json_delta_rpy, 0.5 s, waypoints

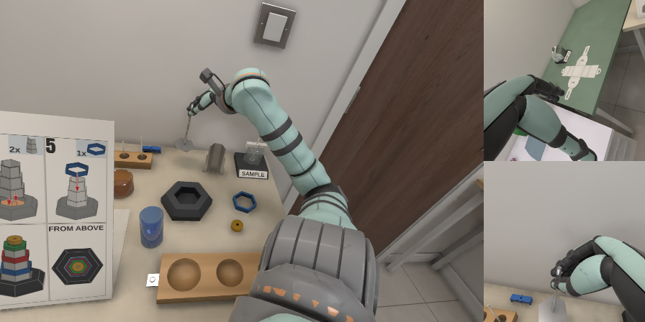R 426 -562 179, 63 22 -75, 34 -94 0, 0, tips 12 33 105, 21 44 105, 5 46 106. L 308 468 318, 0 0 -100, -100 0 0, 81, tips 13 10 103, 18 -89 104, 3 -90 105. Base. Head -67 33. Camera 153 -82 480, 18 -77 -61, -90 -39 22

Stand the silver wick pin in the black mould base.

{"right": {"position": {"x": -3.9, "y": 67.0, "z": 6.3}, "rotation": {"roll": 0.4, "pitch": 0.1, "yaw": 31.5}, "grip": 0.01, "thumb": {"thumb_x": 2.0, "thumb_y": 7.0, "thumb_z": -2.0}, "index": {"index_x": -1.0, "index_y": -3.1, "index_z": -1.1}, "middle": {"middle_x": -0.2, "middle_y": -3.4, "middle_z": -1.5}}, "left": {"position": {"x": 0.0, "y": 0.2, "z": 0.0}, "rotation": {"roll": 0.0, "pitch": -0.1, "yaw": 0.0}}, "head": {"pan": 0.1, "tilt": 0.0}}
